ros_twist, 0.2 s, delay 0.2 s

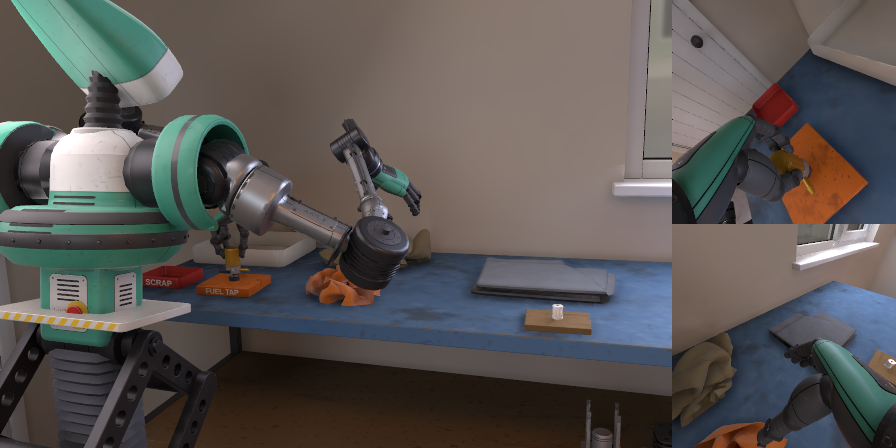R 526 -377 208, 50 29 -82, 50 -87 0, 96, tips 15 -12 123, 21 106 124, 4 106 125, -13 107 122, -28 104 102. L 472 4 92, 0 -4 -100, -16 -99 4, 24, tips 22 -27 124, 25 -64 125, 6 -68 125, -10 -43 56, -22 -42 51. Base. Camera -859 -788 429, 92 36 -18, 36 -93 -4

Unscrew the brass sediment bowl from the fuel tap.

right_twist: {linear: {x: 0.000, y: 0.000, z: 0.000}, angular: {x: 0.00, y: 0.00, z: 0.00}}
right_gripper: {position: 0.096}
right_thumb: {thumb_x: 0.000, thumb_y: 0.000, thumb_z: 0.000}
right_index: {index_x: 0.000, index_y: 0.000, index_z: 0.000}
right_middle: {middle_x: 0.000, middle_y: 0.000, middle_z: 0.000}
right_ring: {ring_x: 0.000, ring_y: 0.000, ring_z: 0.000}
right_little: {little_x: 0.000, little_y: 0.000, little_z: 0.000}
left_twist: {linear: {x: 0.000, y: 0.000, z: -0.004}, angular: {x: 0.00, y: 0.00, z: 0.05}}
left_gripper: {position: 0.009}
left_thumb: {thumb_x: 0.000, thumb_y: 0.000, thumb_z: 0.000}
left_index: {index_x: 0.000, index_y: 0.000, index_z: 0.000}
left_middle: {middle_x: 0.000, middle_y: 0.000, middle_z: 0.000}
left_ring: {ring_x: 0.000, ring_y: 0.000, ring_z: 0.000}
left_little: {little_x: 0.000, little_y: 0.000, little_z: 0.000}
cmd_vel: {linear: {x: 0.000, y: 0.000}, angular: {z: 0.00}}
